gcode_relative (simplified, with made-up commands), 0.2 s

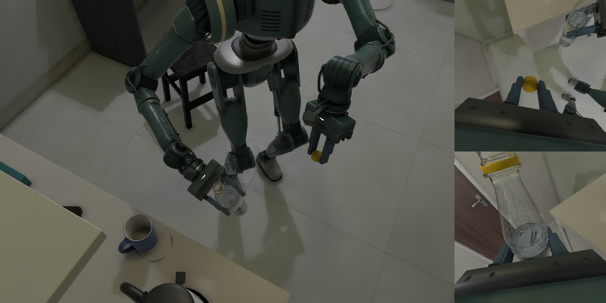R 486 -356 921, 87 44 -24, 36 -88 -30, 56. L 529 -153 1086, 26 -22 -94, -96 -12 -24, 30. Camera 840 -540 1787, -49 23 -84, 44 90 -1

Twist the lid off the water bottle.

T1 G91 G1 X-21.4 Y-39.6 Z-2.1 A7.2 B3.9 C-0.8 S50.9
T2 G91 G1 X0.0 Y0.0 Z0.0 A0.0 B0.0 C0.0 S0.2
